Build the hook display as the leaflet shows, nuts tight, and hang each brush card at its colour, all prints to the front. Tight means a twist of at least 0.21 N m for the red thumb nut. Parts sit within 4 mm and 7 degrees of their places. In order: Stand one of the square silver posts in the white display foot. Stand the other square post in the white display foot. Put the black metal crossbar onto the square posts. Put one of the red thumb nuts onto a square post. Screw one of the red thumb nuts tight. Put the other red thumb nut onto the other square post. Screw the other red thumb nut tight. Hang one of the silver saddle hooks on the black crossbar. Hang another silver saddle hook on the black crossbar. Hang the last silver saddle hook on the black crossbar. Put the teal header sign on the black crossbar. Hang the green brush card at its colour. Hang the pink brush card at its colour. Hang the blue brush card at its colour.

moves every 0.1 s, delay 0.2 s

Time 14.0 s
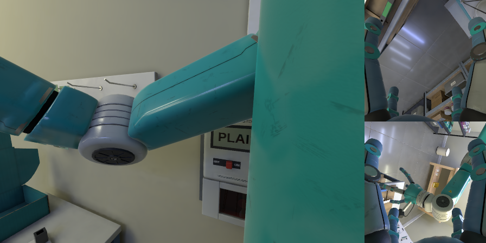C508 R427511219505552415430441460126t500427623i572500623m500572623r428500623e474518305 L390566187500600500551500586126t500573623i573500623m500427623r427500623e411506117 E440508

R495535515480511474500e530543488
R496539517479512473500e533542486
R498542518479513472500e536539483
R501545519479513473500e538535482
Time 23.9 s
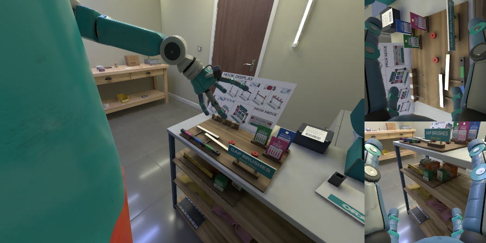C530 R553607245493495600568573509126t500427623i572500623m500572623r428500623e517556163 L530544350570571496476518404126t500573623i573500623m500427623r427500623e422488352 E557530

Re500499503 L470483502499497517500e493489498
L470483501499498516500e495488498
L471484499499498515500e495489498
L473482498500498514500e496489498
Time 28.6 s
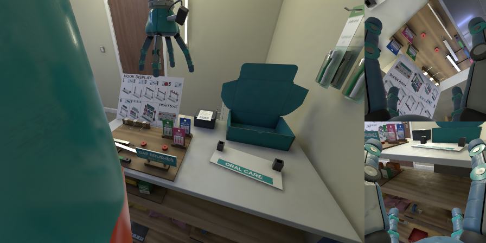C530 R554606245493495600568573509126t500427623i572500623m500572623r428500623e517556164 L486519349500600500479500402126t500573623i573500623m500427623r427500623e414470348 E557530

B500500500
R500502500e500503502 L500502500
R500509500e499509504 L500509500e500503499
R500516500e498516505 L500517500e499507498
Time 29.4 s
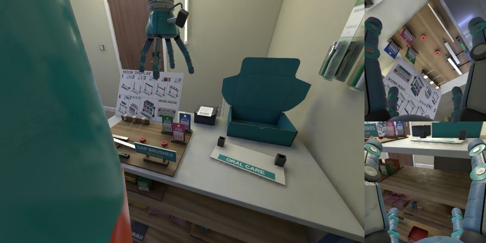C530 R553608245493495600568573509126t500427623i572500623m500572623r428500623e517556167 L486521349500600500479500402126t500573623i573500623m500427623r427500623e414467347 E557530

R500509500e493516501 L500509500e500507498
Re494508500
hold
hold
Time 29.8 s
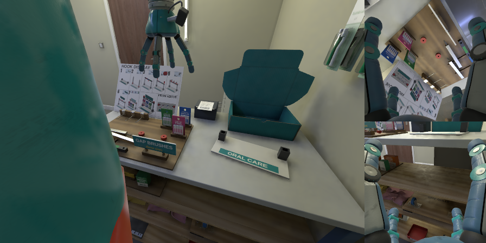C530 R553606245493495600568573509126t500427623i572500623m500572623r428500623e515555167 L486519349500600500479500402126t500573623i573500623m500427623r427500623e414464347 E557530

hold
L499500500t500499500i499500500m500501500r501500500
L494505501501496502500t500491500i491500500m500509500r509500500
L487513504501492505500t500488500i488500500m500512500r512500500
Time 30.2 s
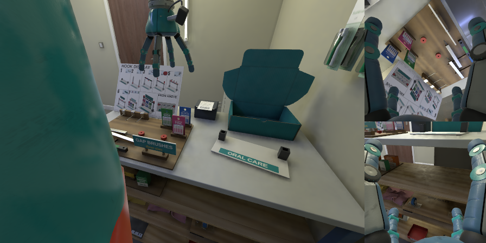C530 R553606245493495600568573509126t500427623i572500623m500572623r428500623e515556167 L486519350500600500479500402126t500572623i573500623m500427623r428500623e414464347 E557530

L477525508501487507500t500489500i489500500m500511500r511500500
L469535511502484508500t500492500i489500500m500511500r511500500
L464541511503483508500t500494500i489500500m500511500r511500500
L462543511504485507500t500495500i489500500m500511500r511500500
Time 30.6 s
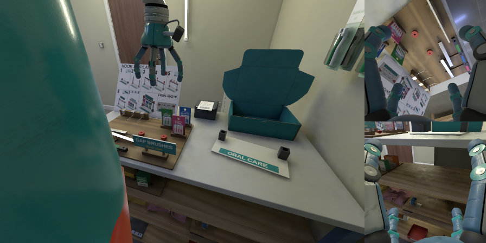C530 R553606245493495600568573509126t500427623i572500623m500572623r428500623e515556167 L477530353490600501497501400105t500559623i559500624m500441623r441500624e410465345 E557530

L461545511504486506500t500495500i489500500m500511500r511500500
L463545511504487504500t500494500i489500500m500511500r511500500
L464547510504488503500t500492500i489500500m500511500r511500500
L464547509505488502500t500491500i488500500m500512500r512500500
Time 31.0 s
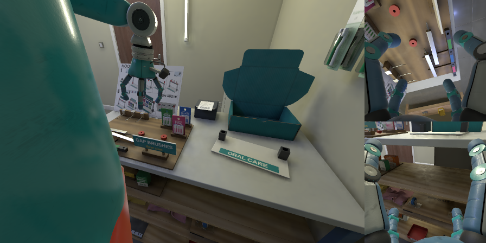C530 R553606245493495600568573509126t500427623i572500623m500572623r428500623e515556167 L460550358481598503519507402085t500552624i546500624m500454624r454500624e403474342 E557530

L466546508505488501500t500491500i488500500m500512500r512500500
L470543506505489501500t500491500i488500500m500512500r512500500
L478532504504492500500t500488500i489500500m500511500r511500500
L487520503503495500500t500488500i494500500m500506500r506500500
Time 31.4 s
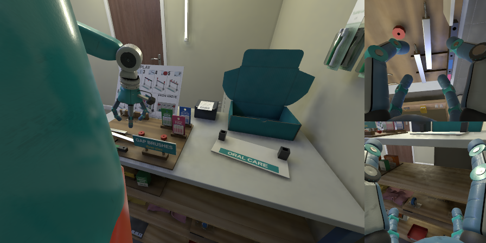C530 R553606245493495600568573509126t500427623i572500623m500572623r428500623e515556167 L446570361478597506536514408060t500541624i532500624m500468624r468500624e397484337 E557530

L493509501t500487499i496500499m500504499r504500499
L498502500501499500500t500495498i492500497m500508497r508500497
L500499500t500488495i480500491m500520491r520500491
Lt500498499i497500499m500503499r503500499
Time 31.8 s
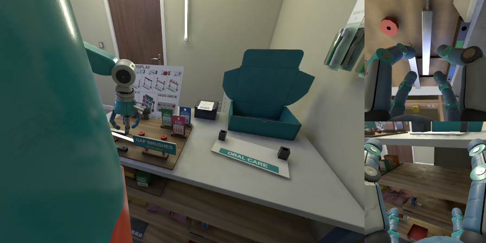C530 R553606245493495600568573509126t500427623i572500623m500572623r428500623e515556167 L442576362478597508540516410039t500527623i525500623m500475623r475500623e395487335 E557530

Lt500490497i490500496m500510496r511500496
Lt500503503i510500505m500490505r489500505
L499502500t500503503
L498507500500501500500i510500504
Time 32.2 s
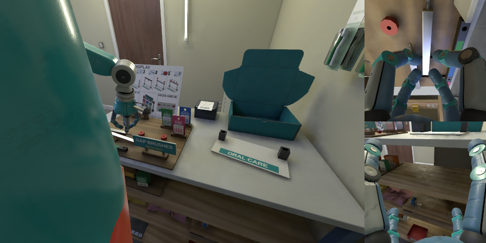C530 R553606245493495600568573509126t500427623i572500623m500572623r428500623e515556167 L442576362478597508540517410021t500520620i515500619m500485619r486500619e395487335 E557530

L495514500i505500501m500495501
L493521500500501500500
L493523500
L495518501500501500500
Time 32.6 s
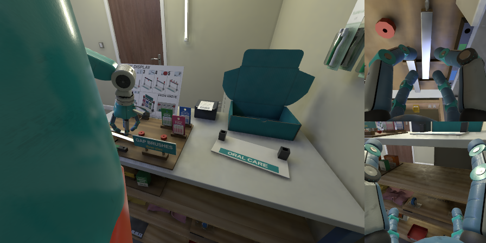C530 R553606245493495600568573509126t500427623i572500623m500572623r428500623e515556167 L440582362478597508539516409036t500525624i524500623m500476623r475500623e395492334 E557530

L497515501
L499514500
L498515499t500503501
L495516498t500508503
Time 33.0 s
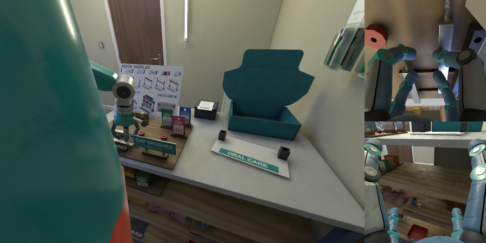C530 R553606245493495600568573509126t500427623i572500623m500572623r428500623e515556168 L440588363479597509538516409031t500520621i525500623m500475623r475500624e395496334 E557530

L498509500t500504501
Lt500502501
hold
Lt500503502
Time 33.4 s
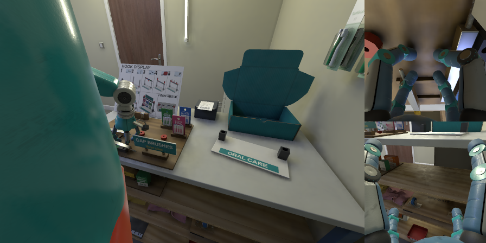C530 R553606245493495600568573509126t500427623i572500623m500572623r428500623e515556168 L439592363478597509538516409034t500523622i524500622m500475623r475500623e396500333 E557530

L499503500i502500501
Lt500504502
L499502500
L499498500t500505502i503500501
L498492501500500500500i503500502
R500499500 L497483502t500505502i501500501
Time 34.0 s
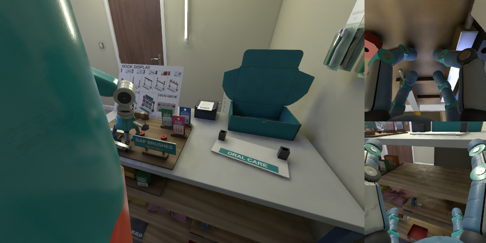C530 R553606245493495600568573509126t500427623i572500623m500572623r428500623e515556167 L439592362479597508538516409034t500523622i524500623m500475623r475500623e396500333 E557530

L493475506499501499500t500500501
L484475512498502498500t500498499i499500499
L475480519498501497500i499500499
L470489524498498496500
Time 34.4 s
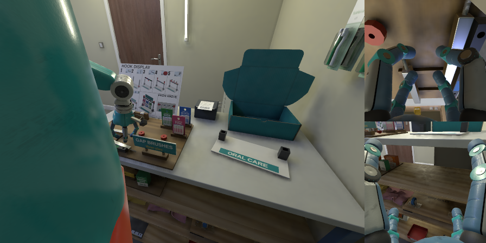C530 R553606245493495600568573509126t500427623i572500623m500572623r428500623e515556167 L437584364480598507537514408038t500527625i526500624m500475623r475500624e393490333 E557530

L471496526499496496500t500499500
L478501520500495497500
L487503513501495497500
L495501506
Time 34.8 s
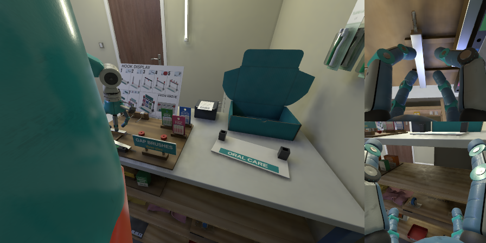C530 R554606245493495600568573509126t500427623i572500623m500572623r428500623e515556167 L426581373484599504540510409036t500525623i525500623m500475623r475500624e391485332 E557530

hold
hold
L499504499
L499510499
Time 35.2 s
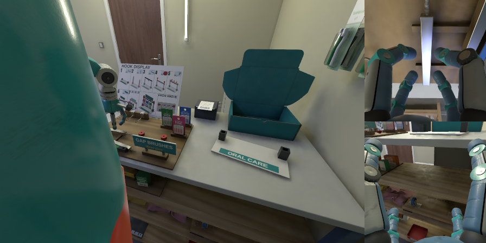C530 R554606245493495600568573509126t500427623i572500623m500572623r428500623e515556167 L423582377487599504545510411036t500525624i525500623m500475623r475500624e390486331 E557530

L500514499
L500516499499500501500
L500513499
L500508499500500500500
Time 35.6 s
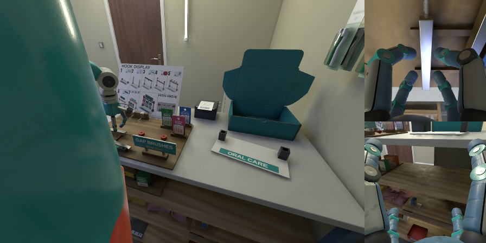C530 R554606245493495600568573509126t500427623i572500623m500572623r428500623e515556167 L423587376487599504545510411036t500525624i525500623m500475623r475500624e391492330 E557530

L500503500
hold
hold
hold
